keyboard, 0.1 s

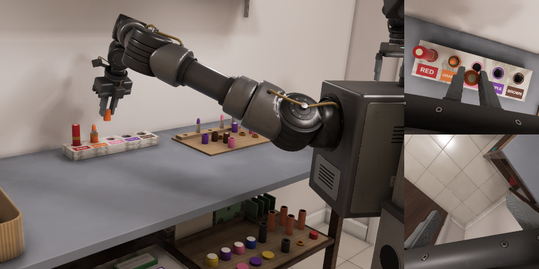R 689 197 1475, 0 100 0, -98 0 -17, 110. L -291 326 1300, -27 91 30, 73 0 68, 23. Base. Camera 460, 1 29 96, 100 -5 0

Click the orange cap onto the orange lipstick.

L> a8 f1 s4 x23
